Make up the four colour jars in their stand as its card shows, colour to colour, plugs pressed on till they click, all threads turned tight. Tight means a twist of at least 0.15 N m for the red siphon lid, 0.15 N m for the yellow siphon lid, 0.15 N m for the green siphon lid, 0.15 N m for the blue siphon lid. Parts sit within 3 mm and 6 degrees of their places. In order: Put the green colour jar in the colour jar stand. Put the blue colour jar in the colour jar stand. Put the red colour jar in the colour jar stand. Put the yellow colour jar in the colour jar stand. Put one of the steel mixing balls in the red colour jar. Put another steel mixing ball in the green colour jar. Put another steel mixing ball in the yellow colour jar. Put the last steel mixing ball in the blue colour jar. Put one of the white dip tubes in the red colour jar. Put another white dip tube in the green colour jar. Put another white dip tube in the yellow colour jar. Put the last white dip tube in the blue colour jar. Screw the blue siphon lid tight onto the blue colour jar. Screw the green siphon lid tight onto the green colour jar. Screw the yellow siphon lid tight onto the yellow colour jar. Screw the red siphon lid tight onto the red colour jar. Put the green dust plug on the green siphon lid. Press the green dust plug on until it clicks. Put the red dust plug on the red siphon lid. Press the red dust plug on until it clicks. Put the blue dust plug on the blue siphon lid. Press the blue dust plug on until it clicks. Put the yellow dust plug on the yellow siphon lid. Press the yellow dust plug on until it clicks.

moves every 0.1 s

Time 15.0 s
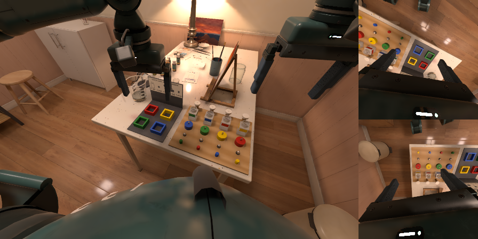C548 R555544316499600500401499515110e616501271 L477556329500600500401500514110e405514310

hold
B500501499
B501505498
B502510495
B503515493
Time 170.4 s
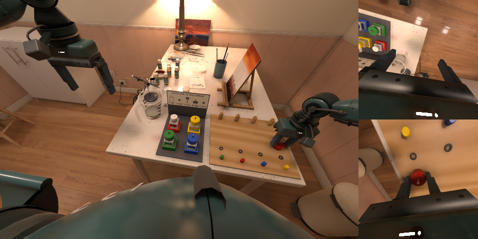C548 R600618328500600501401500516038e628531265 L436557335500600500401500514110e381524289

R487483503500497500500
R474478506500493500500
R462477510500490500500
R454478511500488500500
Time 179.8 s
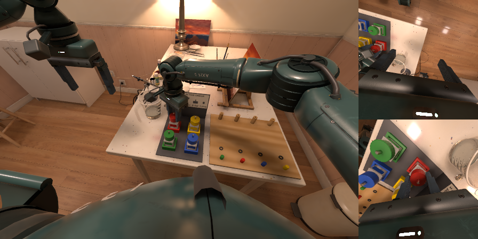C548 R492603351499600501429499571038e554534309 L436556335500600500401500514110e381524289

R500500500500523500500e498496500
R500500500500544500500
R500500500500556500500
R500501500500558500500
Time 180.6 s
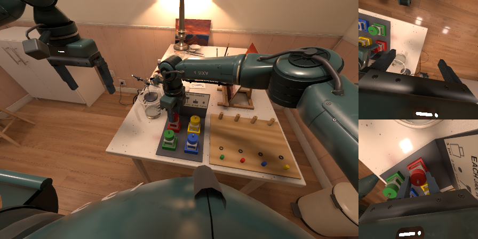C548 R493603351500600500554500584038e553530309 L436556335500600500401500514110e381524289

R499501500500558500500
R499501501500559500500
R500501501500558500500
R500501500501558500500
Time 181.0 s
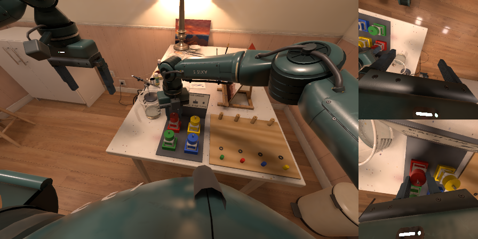C548 R492604351499600500596501527038e552528309 L436557335500600500401500514110e381524289

R500501500501558500500
R500501500500559500500
R500501501500559500500
R499501500500558500500
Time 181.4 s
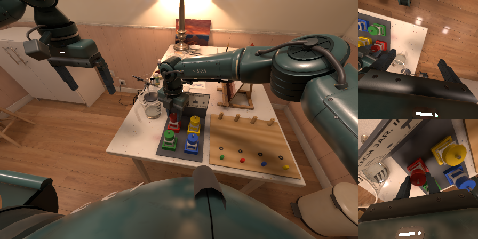C548 R492604351499600500579501438038e551526308 L436557335500600500401500514110e381524289

R500501500500558500500
R500501500500558500500e493490498
R500501500500558500500
R500501500500555499510
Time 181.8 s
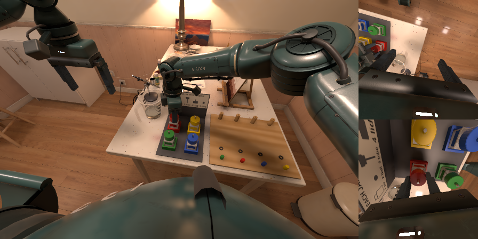C548 R492604351499600501508501400038e549522307 L436556335500600500401500514110e381524289

R500501500500535500500
R500501500500514500500
hold
hold
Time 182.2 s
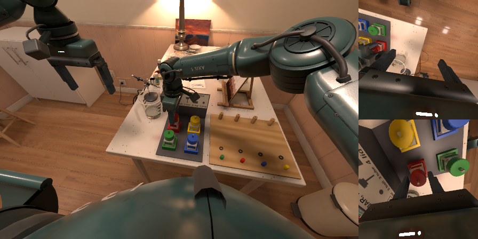C548 R493604351500600501476501403048e548521307 L436556335500600500401500514110e381524289

hold
R500499500500477500500
R500499500500454500500
R500500500500442500500
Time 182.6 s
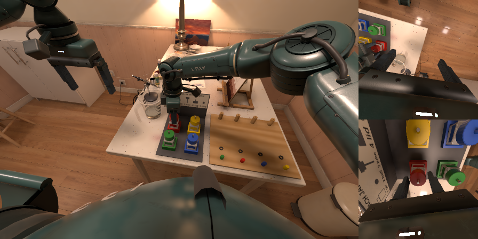C548 R492604351500600501507501400048e549522307 L436556335500600500401500514110e381524289

R500500500500442500500
R500500501500442500500
R501500501500442500500
R500501500500442500500
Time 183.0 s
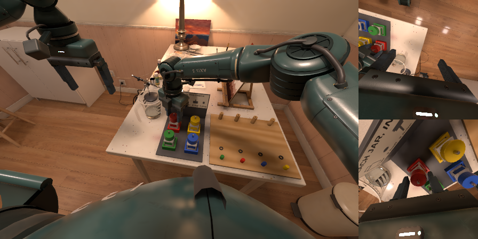C548 R493604351500600501585501447048e551526308 L436556335500600500401500514110e381524289

R500500500500442500500
R500500500500441500500
R500500500500442500500
R501500500500442500500
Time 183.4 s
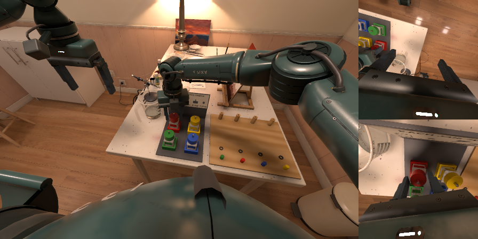C548 R492604351500600501596500527048e552528309 L436556335500600500401500514110e381524289

R500500500500442500500
R500500500500442500500
R500500500500442500500
R500500500500441500500
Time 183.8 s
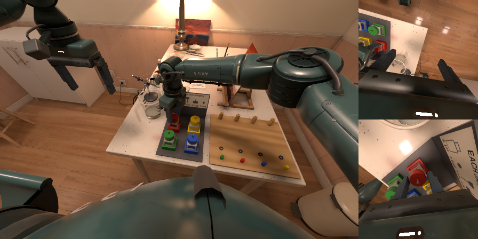C548 R492604351500600501545499589048e553531309 L436556335500600500401500514110e381524289

R500500500499442500500
R500500500499442500500
R500500500500442500500
R500500500500442500500
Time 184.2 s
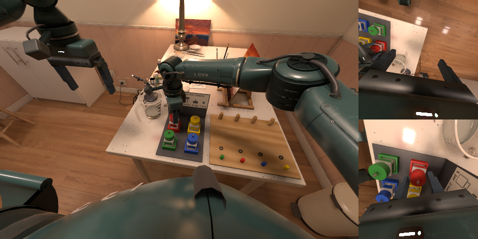C548 R492604351500600501464499593048e554533309 L436556335500600500401500514110e381524289

R500500500500446500500e500500500
R500500500500464500500
hold
hold
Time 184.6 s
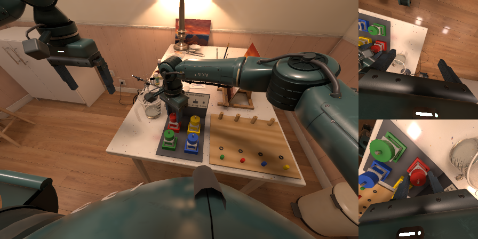C548 R492604351500600501429499571048e554533309 L436556335500600500401500514110e381524289

R500500500500500500482
hold
hold
hold
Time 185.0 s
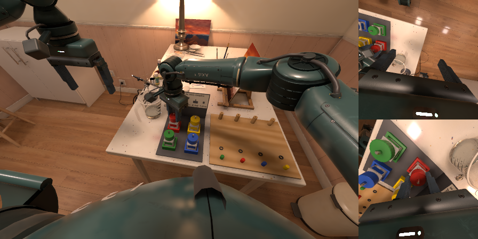C548 R492604351500600501429499571038e554533309 L436556335500600500401500514110e381524289

R500500500500504500500
R500500500500523500500
R500500500500544500500
R500500500500556500500
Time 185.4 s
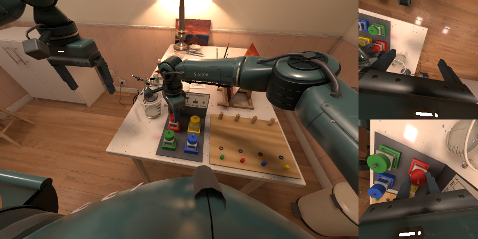C548 R492604351500600501464499593038e554532309 L436556335500600500401500514110e381524289

R500500500500558500500
R500500500500558500500
R500500500500558500500
R500500501500559500500
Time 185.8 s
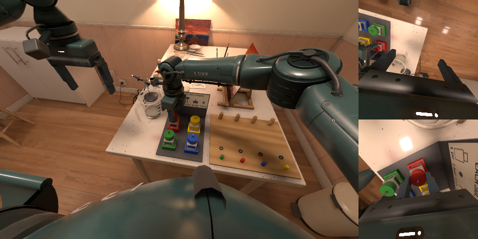C548 R493604351500600500545500590038e553531309 L436556335500600500401500514110e381524289

R499500501501559500500
R499501501501558500500e498493499
R500501500501558500500
R500501500500558500500
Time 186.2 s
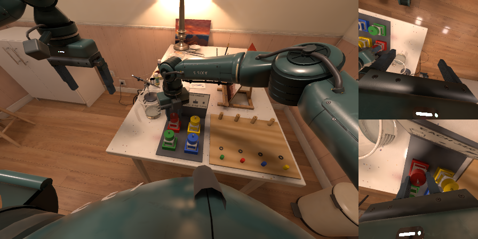C548 R492604351499600500593500537038e552529309 L436556335500600500401500514110e381524289

R500501500500559500500
R500501500500558499500
R500501500500558499500
R500501500500558500500
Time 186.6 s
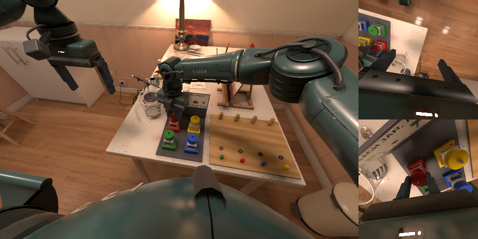C548 R492604351499600500585501447038e551527309 L436556335500600500401500514110e381524289

R500501500500559500500e497491498
R500501500500559499500
R500501500500560499500
R500501500500560500500
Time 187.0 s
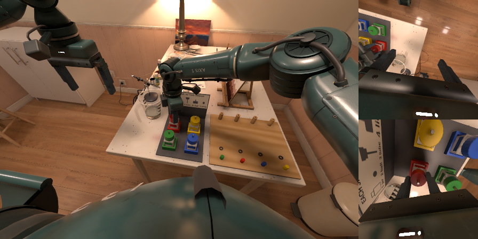C548 R492604351500600501529501404038e550524308 L436557335500600500401500514110e381524289

R500501500500556500500
R500500500500537500500
R500500500500516500500
hold
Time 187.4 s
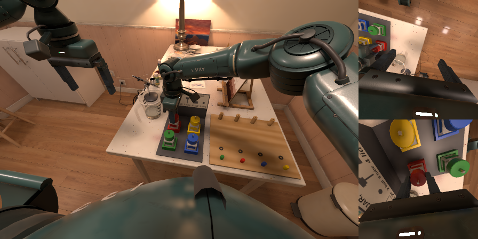C548 R493605351500600501478501402038e549522307 L436557335500600500401500514110e381524289

hold
R500500500500502500510
hold
hold
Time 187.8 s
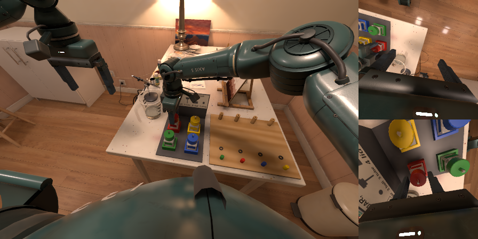C548 R493605351500600501476501403048e549522307 L436557335500600500401500514110e381524289

R500500500500500500500
R500498500500497500500
R500489500500484500500
R500479500500469500500
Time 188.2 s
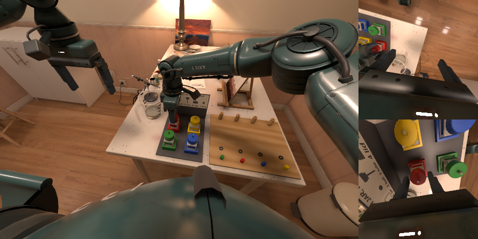C548 R492602351499600501491501400048e549522307 L436557335500600500401500514110e381524289

R502470498500455500500
R504468496500446500486
R509471491500442500500
R515476485500441500500
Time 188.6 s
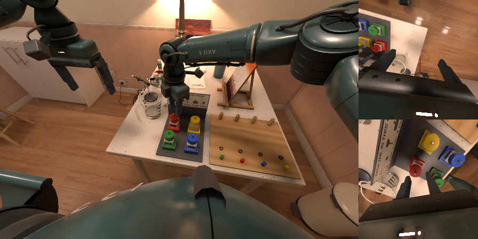C548 R494591349499600501554501416038e555517307 L436557335501600500401500514110e381524289

R520484480500441500500
R523493478500441500500
R524501477500441499500
R524507477500441499500e532501495
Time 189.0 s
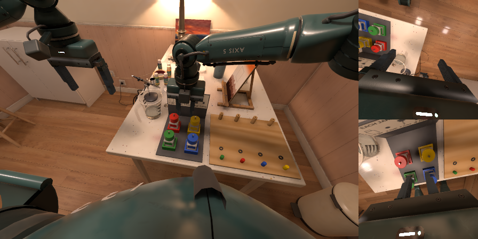C548 R505587339500600501600500495034e569514305 L436557335501600500401500514110e381524289

R524510477499441499500e529504495
R524512478499442499500e530507494
R523514479499441500500e529510494
R523515480500441500500
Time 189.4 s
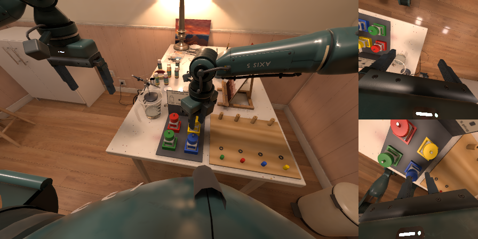C548 R515592330499600501570500571034e581516303 L436556335501600500401500514110e381524289

R523517480500441499500
R523517480500441499500
R523518481499441499500
R523519482499442499500e521510491
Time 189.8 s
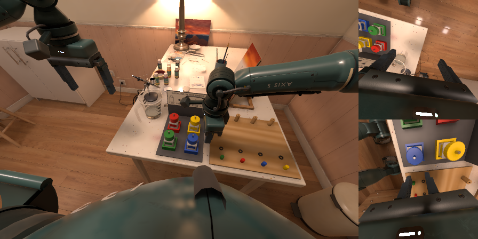C548 R524599322500600501493499600034e592522300 L436556335501600500401500514110e381524289

R523520483499441499500e521509490
R523520485499441500500e521509489
R523521486499441500500e519509489
R523521488500443499500
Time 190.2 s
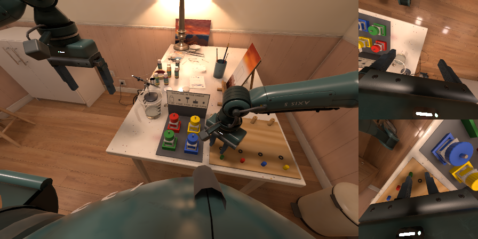C548 R534608316499600500421499561034e601525296 L436556335501600500401500514110e381524289

R521519492500449499500
R517516496500458499500
R510510499500475500500
R504504500500490500500
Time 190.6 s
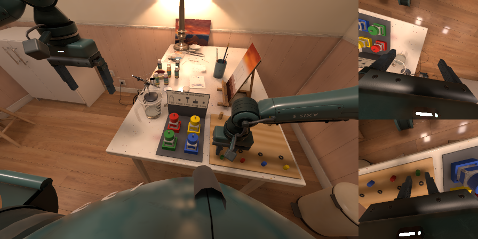C548 R540614315499600501401499516034e606529292 L436556335500600500401500514110e381524289

hold
hold
R499508498500500500491
R498515496
R499514497
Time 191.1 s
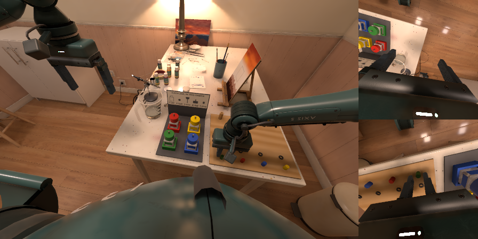C548 R540616314499600501401499516026e606530293 L436556335500600500401500514110e381524289

R500507499
hold
R500501500
R500500500499500500484
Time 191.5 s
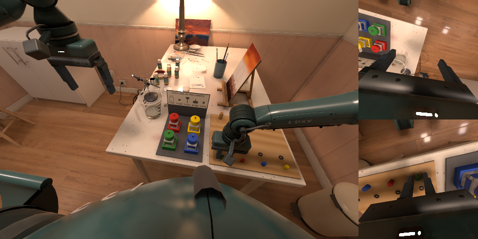C548 R540618314499600501401499516025e606531293 L436556335500600500401500514110e381524289

hold
hold
hold
R500499500
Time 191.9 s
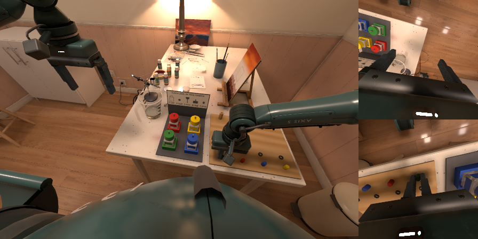C548 R540618314499600500401499516013e606531293 L436556335500600500401500514110e381524289

R500495500
R498489500
R488480500501500500506
R475473499
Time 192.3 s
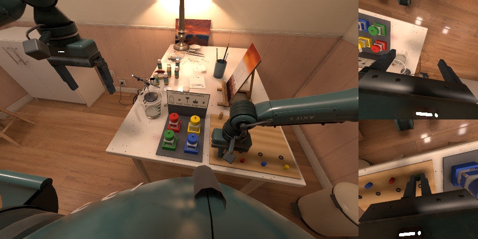C548 R538614314499600500401499516013e605529293 L436556335500600500401500514110e380524289

R461469499e470483518
R453470501e462482521
R449472503
R447474505
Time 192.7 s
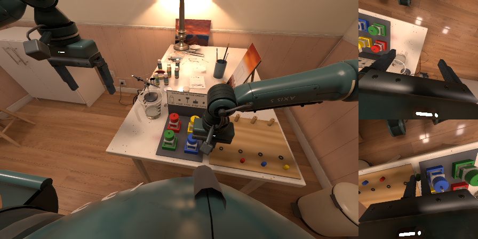C548 R523603313500600501401500516013e591523301 L436556335500600500401500514110e381524289

R447476509
R447480514
R450486521
R456492527
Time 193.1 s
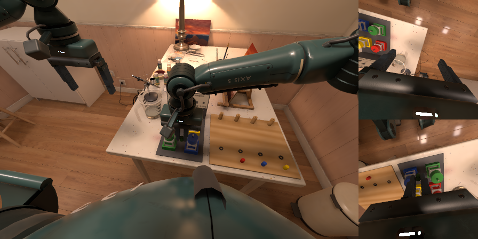C548 R498593319500600500401500516013e571521307 L436556335500600500401500514110e381524289

R469499528
R483503524
R494504515
hold
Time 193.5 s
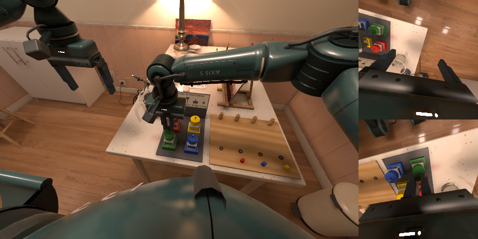C548 R489594328500600501401500516013e561524308 L436556335500600500401500514110e381524289

R500501501500500500500
hold
hold
R500504499
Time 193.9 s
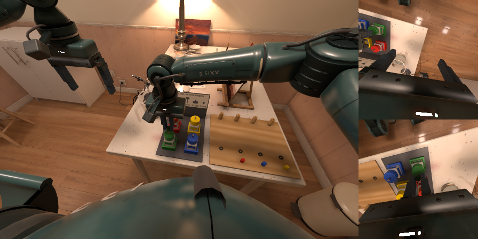C548 R489594328500600501401500516013e561524308 L436556335500600500401500514110e381524289

R500508498
R500511499
R500511500
R500508500
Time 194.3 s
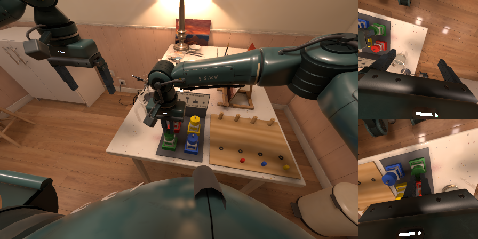C548 R489597328500600501401500516013e560526309 L436556335500600500401500514110e381524289

R500504500500500500510
R500501500500500500507
R500501500
hold
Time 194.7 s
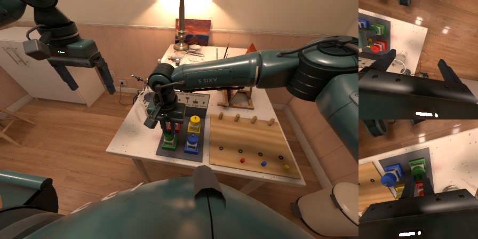C548 R489599328500600501401500516020e560526309 L436556335500600500401500514110e381524289

R500499500
R500494500
R500489500
R500490500
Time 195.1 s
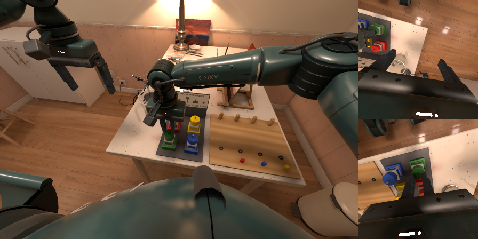C548 R489596328500600501401500516020e560525309 L436556335500600500401500514110e381524289

R500494500
hold
hold
R500500500500500500486
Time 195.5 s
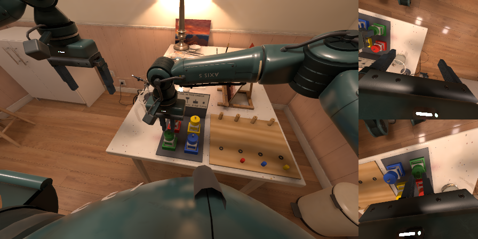C548 R489595328500600501401500516020e561525308 L436556335500600500401500514110e381524289

hold
hold
hold
R500501500
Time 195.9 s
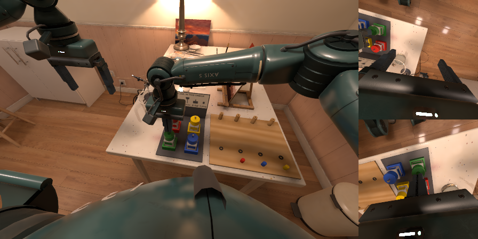C548 R489595328500600501401500516003e561525308 L436556335500600500401500514110e381524289

R500505500
R500510500
R500513500
R501516500e498506501
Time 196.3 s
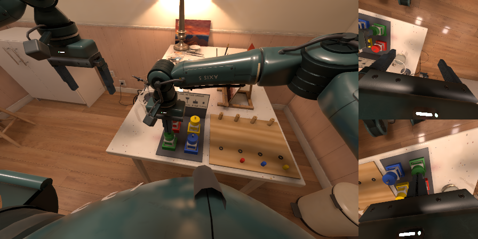C548 R489597328499600501401499516003e560526309 L436556335500600501401500514110e380524290

R501517500e497505501
hold
R501517500
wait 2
R501507500
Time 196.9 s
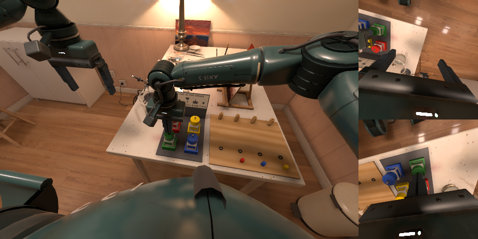C548 R489597328499600501401499516003e560525309 L436557335500600501401500514110e380524290

R503498500499500500531
R514492497
R528488492
R540491489
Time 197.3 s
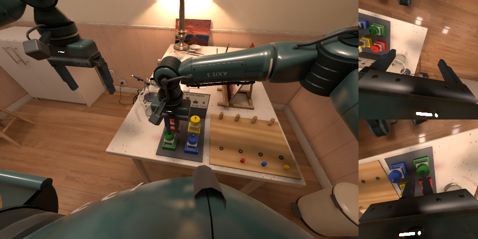C548 R494594327499600500401499516023e566523308 L436556335501600500401500514110e381524289

R548497487
R552502486
R552504486e548495482
R551507486
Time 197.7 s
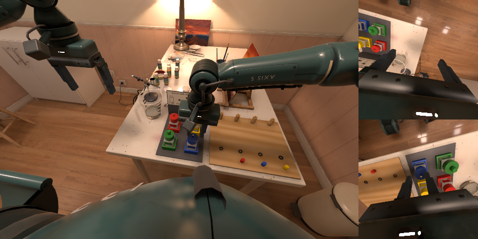C548 R515594321499600500401499516034e587521302 L436556335501600500401500514110e380524289

R550509487500500499500
R550512487
R549514487
R549518487
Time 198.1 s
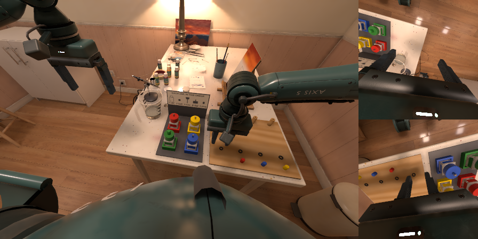C548 R536598316499600501401499516034e605523292 L436556335501600500401501514110e381524289

R547521487e534510470
R543525488e528510472
R537527490
R528526493
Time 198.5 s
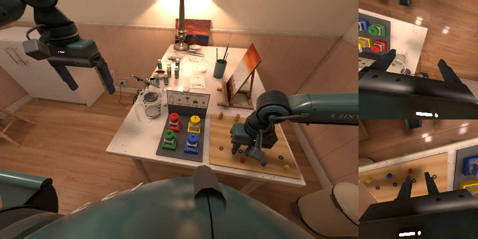C548 R552607312499600501401499516034e618527280 L436556335501600500401500514110e381524289

R517520496
R508511498
hold
R500501500
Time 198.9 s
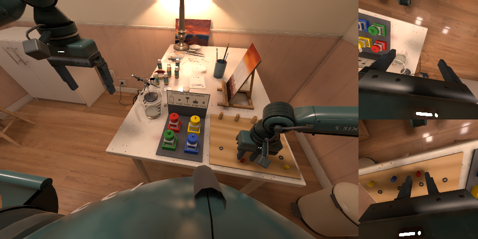C548 R559613311499600501401499516034e621530277 L436556335501600500401500514110e381524289

hold
R500502500500500500491
R500508500
R499516501
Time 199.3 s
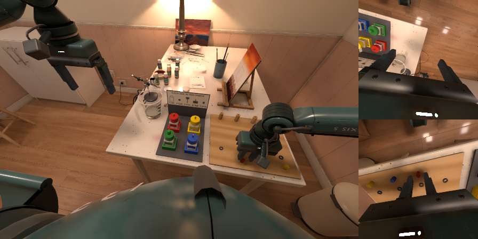C548 R559614311499600501401499516028e621531278 L436556335500600500401500514110e381524289

R500514501
R500507500
R500502500
hold
